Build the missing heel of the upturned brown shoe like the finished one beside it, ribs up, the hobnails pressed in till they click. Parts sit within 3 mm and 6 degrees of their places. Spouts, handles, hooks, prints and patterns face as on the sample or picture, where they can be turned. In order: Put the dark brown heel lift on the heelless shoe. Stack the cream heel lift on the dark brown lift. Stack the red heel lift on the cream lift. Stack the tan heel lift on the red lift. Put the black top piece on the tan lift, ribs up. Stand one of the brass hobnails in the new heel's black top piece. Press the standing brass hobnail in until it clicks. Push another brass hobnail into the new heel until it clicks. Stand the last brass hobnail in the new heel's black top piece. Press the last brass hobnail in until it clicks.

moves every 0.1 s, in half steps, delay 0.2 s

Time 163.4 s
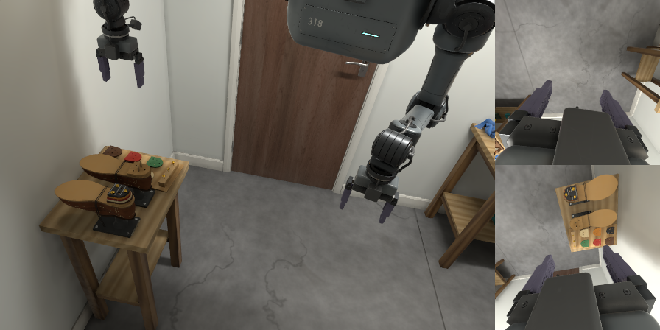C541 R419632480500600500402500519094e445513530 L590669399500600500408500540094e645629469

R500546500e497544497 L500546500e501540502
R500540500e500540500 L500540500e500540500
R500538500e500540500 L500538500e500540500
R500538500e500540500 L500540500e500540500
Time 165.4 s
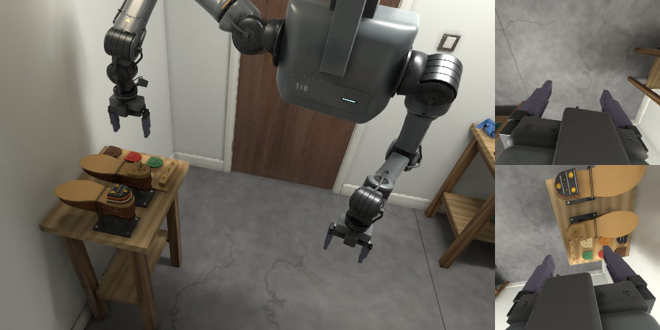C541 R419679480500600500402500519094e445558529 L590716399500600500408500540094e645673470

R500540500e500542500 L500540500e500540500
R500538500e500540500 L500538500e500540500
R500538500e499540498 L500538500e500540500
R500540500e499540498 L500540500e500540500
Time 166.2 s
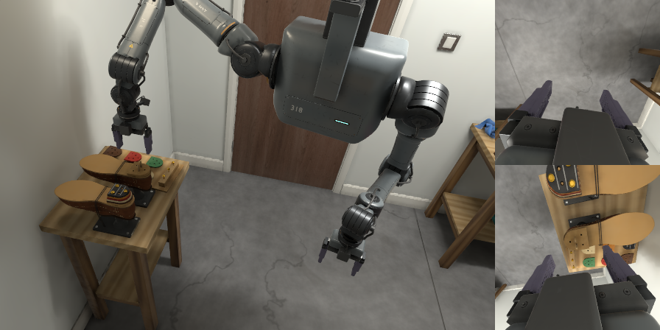C541 R419695480500600500402500519094e445576529 L590732399500600500408500540094e645691470

R500524500e505530502 L500524500e499540498
R500518500e503522501 L500518500e499526498
R500510500 L500510500e500512500
hold
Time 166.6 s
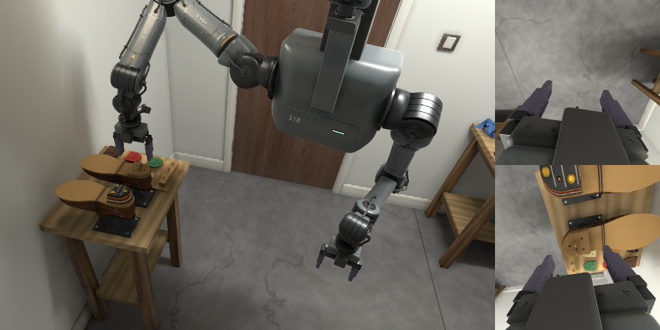C541 R419702480500600500402500519094e446582530 L590739399500600500408500540094e645698469

hold
hold
hold
hold
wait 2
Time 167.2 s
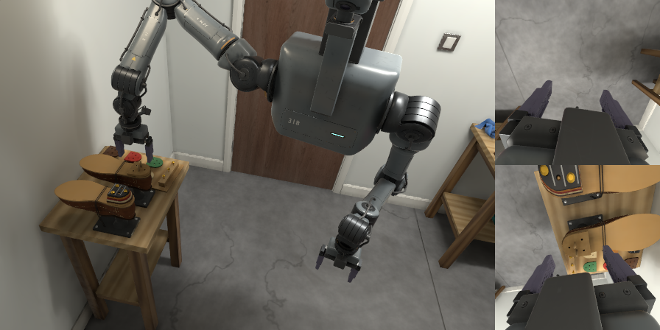C541 R419702480500600500402500519094e446583530 L590740399500600500408500540094e645699469

hold
R493504508500500500492
R482508519500502500500
R468512536
R453516552502502499500
R442522566
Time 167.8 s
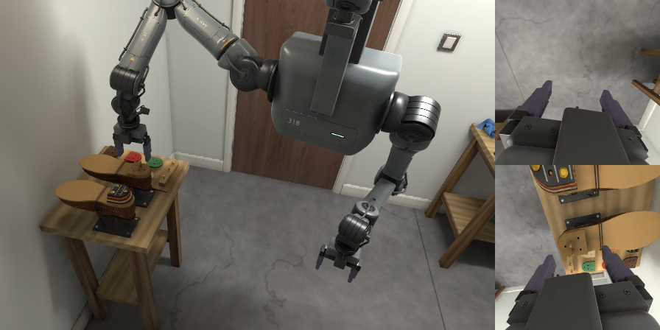C541 R416704484500600500402500520086e446583530 L590740399500600500408500540094e645699469

R434526573500502500500
R432528579
R434530578
R440538575501502502500
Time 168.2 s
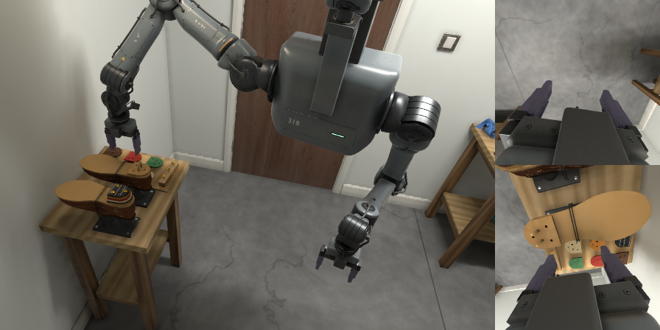C541 R400710502501600500402501521086e445585530 L590740399500600500408500540094e645699470

R447548572
R454554569500502500500
R456556568
R456558568501502502500
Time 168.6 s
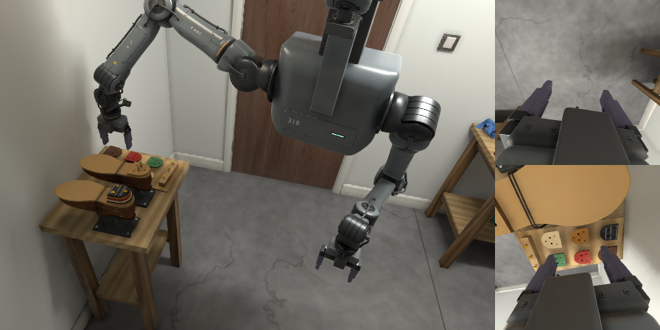C541 R390719516501600500402501522086e441593530 L590740399500600500408500540094e645699470

R458558567
R458558567501502502500
R460556566
R465550558500502500500
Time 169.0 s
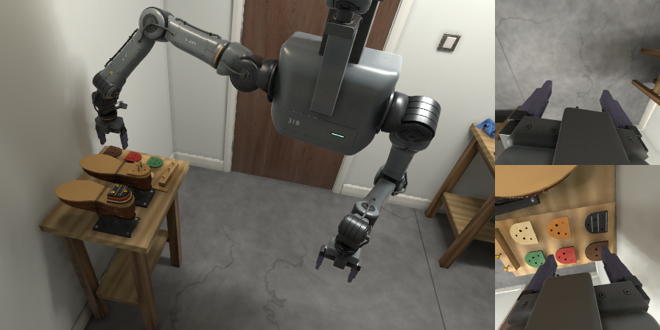C541 R381732531501600500403500523086e436607528 L590740399500600500408500540094e645699470

R470540546
R479528531501502502500
R489516518
R493508510501502502500
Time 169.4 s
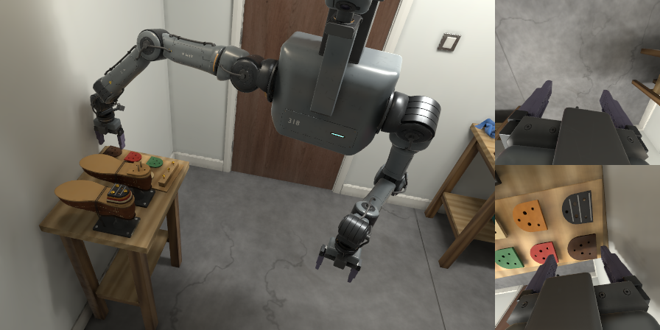C541 R375741542501600500403501524086e434620526 L590740399500600500408500540094e645699470

hold
hold
R500500500
hold
hold
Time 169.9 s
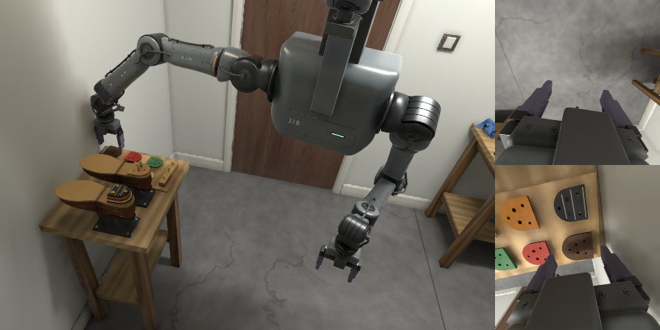C541 R374742543500600501403500525086e434622526 L590740399500600500408500540094e645699469

hold
R501510502
R501522502
R503536501499502498500
R502542499
R500536500
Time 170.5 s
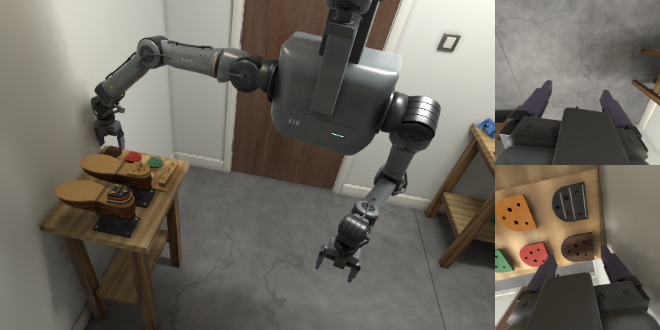C541 R374747543501600500403501526086e434627525 L590740399500600500408500540094e645699469

R500522500501500502460
R501510502501502502460
R499504503500502500460
R498502501
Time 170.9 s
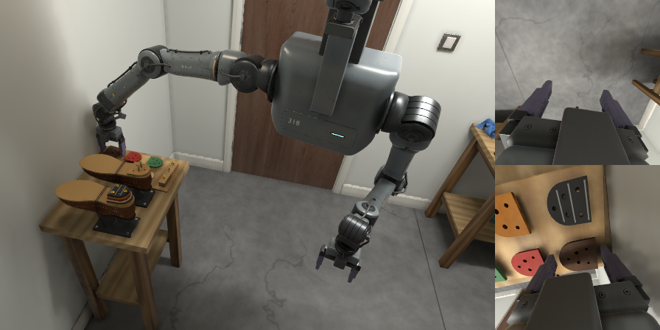C541 R374752543500600501404500527086e434632524 L590740399500600500408500540094e645699469

R499500498500500500460
R501500497498500501490
R500500500500500500490
R501500502500498500490
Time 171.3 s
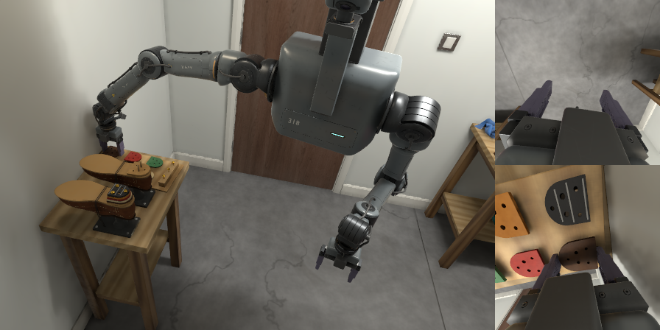C541 R374752543500600500404500527069e434632524 L590740399500600500408500540094e645699469

hold
R500500500500500500500
hold
hold
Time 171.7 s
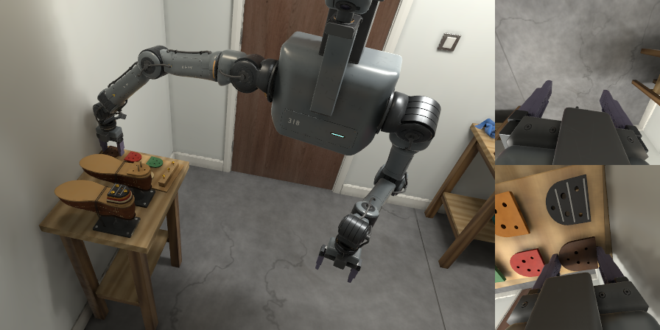C541 R374752544500600500404500526069e434632524 L590740399500600500408500540094e645699469

R500490500
R503478497500498500500
R509460487
R522446475500498500500
R538440459
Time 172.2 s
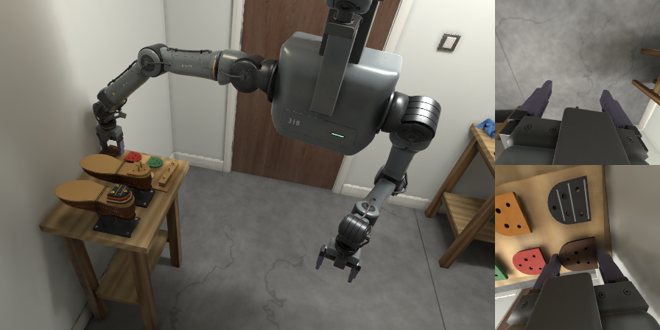C541 R375749543500600500403500526069e434626525 L590740399500600500408500540094e645699469

R552440446499498498500
R558442439499498498500
R558442439499498498500
R558440439499498498500
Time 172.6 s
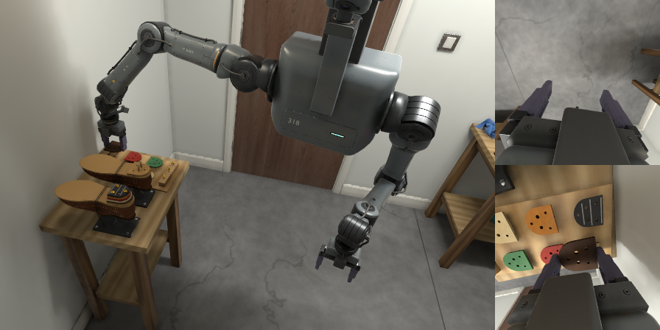C541 R383736533500600500403500524069e437606529 L590740399500600500408500540094e645699469

R558440439
R557444437499498498500
R559446436
R561448435500498500500
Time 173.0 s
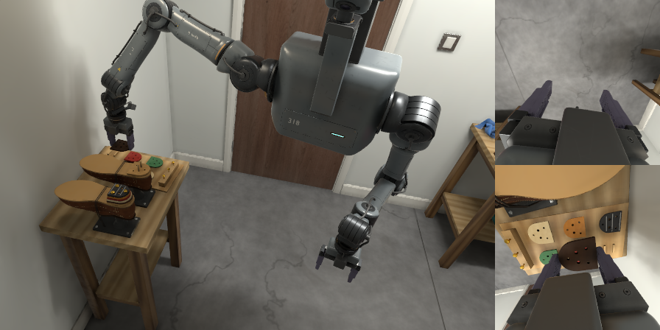C541 R396722520500600500403500523069e442590531 L590740399500600500408500540094e645699469

R563452434500498500500
R564458432499498498500
R561466431499498498500
R547480428500498500500
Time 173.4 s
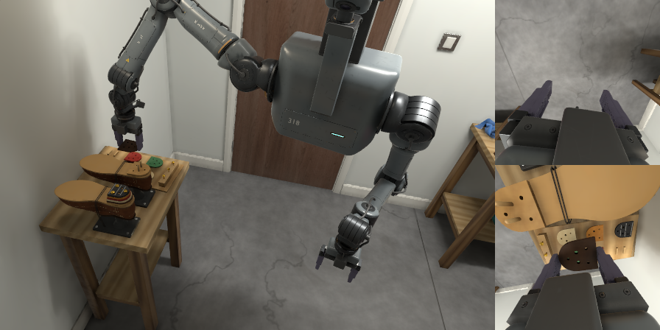C541 R411710503500600500402500521069e448581532 L590740399500600500408500540094e645699469

R532492426500498500500
R522500433499498498500
R517504444499498498500
R511506462500498500500
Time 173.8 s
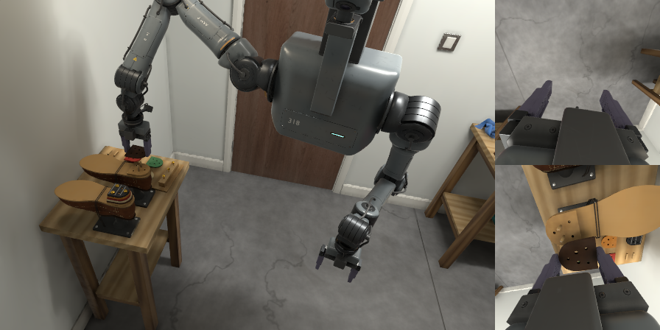C541 R419708488500600500402500520069e446582530 L590740399500600500408500540094e645699469

R505504478500498500500
R501500488500498500500
R500500496
hold
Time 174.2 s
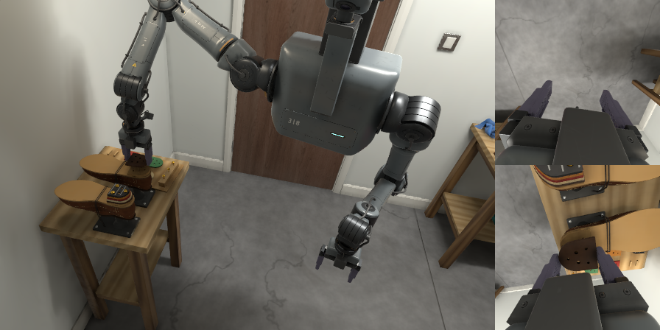C541 R421708482500600500402500518069e444585529 L590740399500600500408500540094e645699469

hold
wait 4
R500502500
R500504500
R500508500
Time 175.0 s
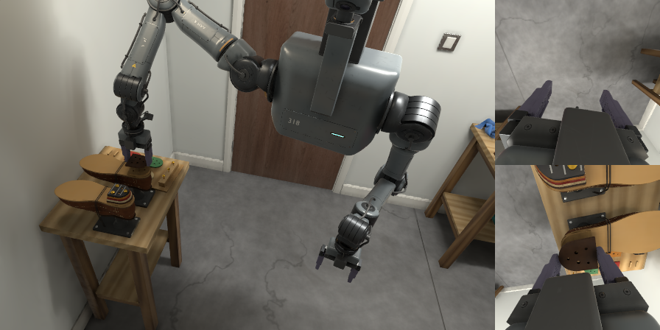C541 R421709482500600500402500518069e444585529 L590740399500600500408500540094e645699469

R500510500
R500510500
R500510500
R500510500
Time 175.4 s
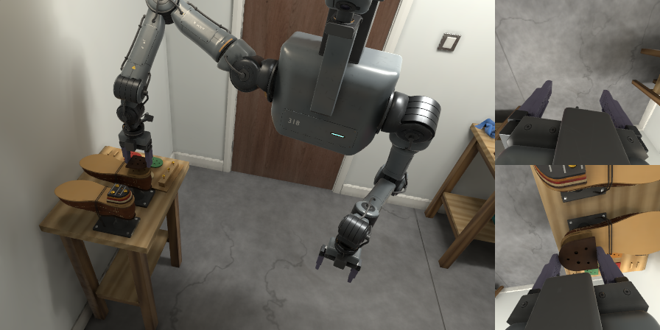C541 R421711481500600500402500518069e443587528 L590740399500600500408500540094e645699469

R500510500
R500510500
R500512500
R500510500
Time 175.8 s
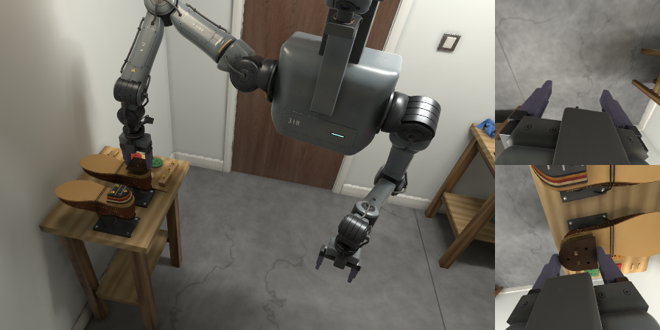C541 R421713481500600500402500518069e442588528 L590740399500600500408500540094e645699469

R500510500
R500510500
R500510500
R500510500
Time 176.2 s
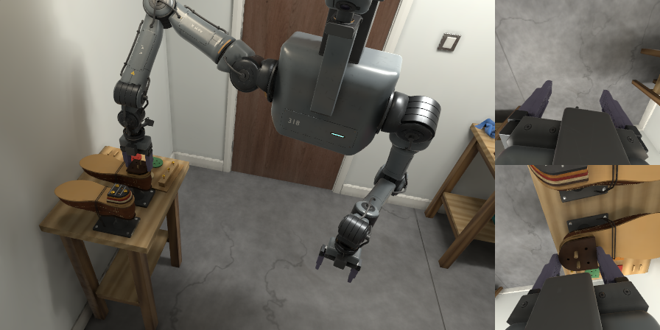C541 R421715481500600500402500518069e441590528 L590740399500600500408500540094e645699469

R500508500
hold
hold
R500500500
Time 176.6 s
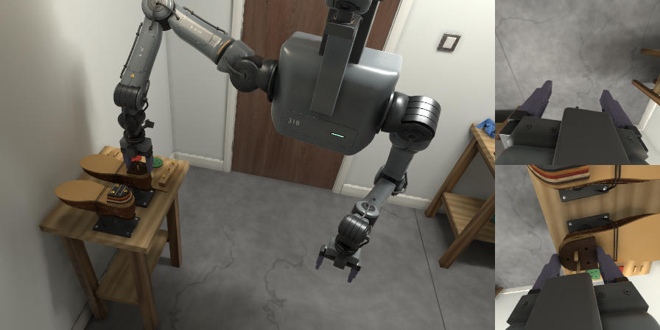C541 R421717481500600500402500518069e440591527 L590740399500600500408500540094e645699469

hold
hold
hold
R500500500500500500511
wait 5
R500496500
R501488502500502500500
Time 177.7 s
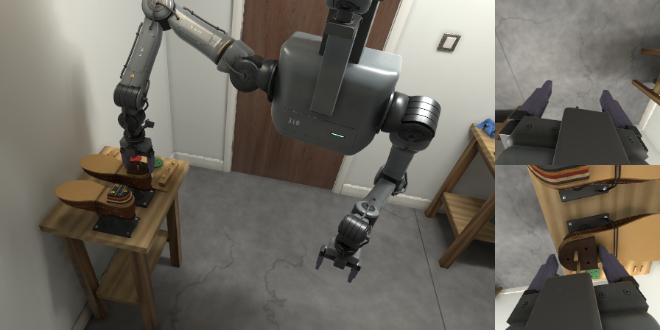C541 R421717481500600500402500518080e440591527 L590740399500600500408500540094e645699469

R500476504
R499458512500502500500
R496456530500504500500
R490482561
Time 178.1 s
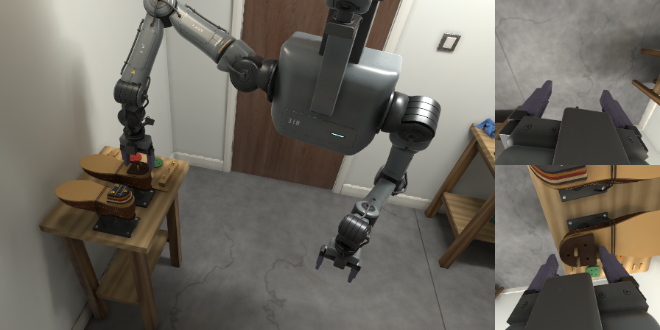C541 R421711483500600500402500519080e443587529 L590740399500600500408500540094e645699469

R487512583500502500500
R485534588500502500500
R487552578500504500503
R489570558
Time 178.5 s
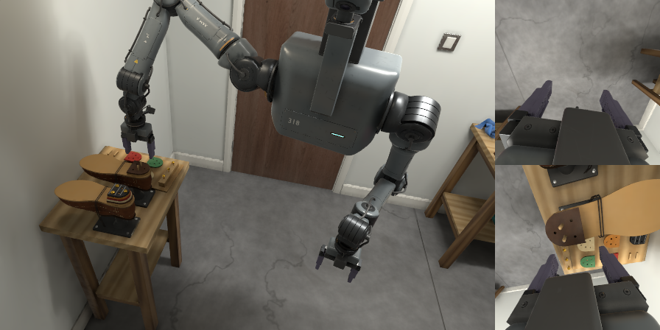C541 R418714501500600500402500522080e448581532 L590740399500600500408500540094e645699470

R491584539500502500500
R494590525500502500500
R496584515500504500500
R499568507
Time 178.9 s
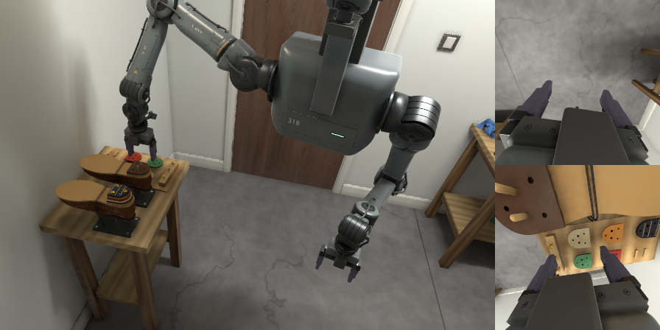C541 R416729508501600500403501524083e442592531 L590740399500600500408500540094e645699470

R499548503501502502500
R498528501501504502500
R499514498
R499506498
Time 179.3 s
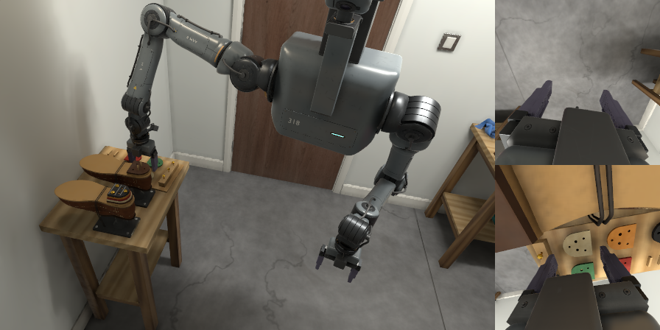C541 R416741509500600500403500526083e438602530 L590740399500600500408500540094e645699469

R500504500
hold
hold
hold
